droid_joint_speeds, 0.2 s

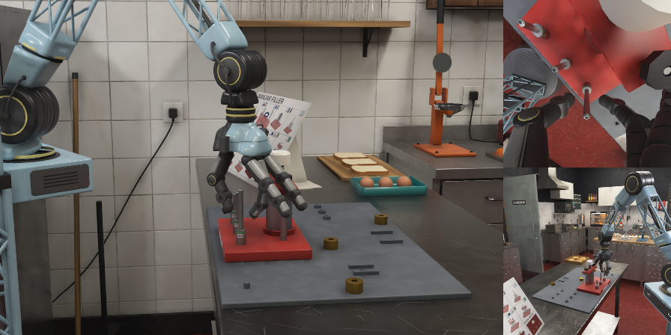R joints 47 24 -18 119 11 39 1, 319 -490 119, 0 0 -100, 28 -96 0, 43, tips 0 -34 176, 30 125 157, 0 32 178, -30 125 157. Torso joints 528. Base. Camera -505 -1506 465, 63 75 -20, 77 -64 0

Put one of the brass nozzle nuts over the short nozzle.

[-0.04, -0.11, -0.04, -0.04, -0.06, 0.15, 0.05, 0.72, 0.000, 0.000, 0.000, 0.000, 0.000, 0.000, 0.000, 0.000, 0.000, 0.000, 0.000, 0.000, 0.000, 0.000, 0.000, 0.00]
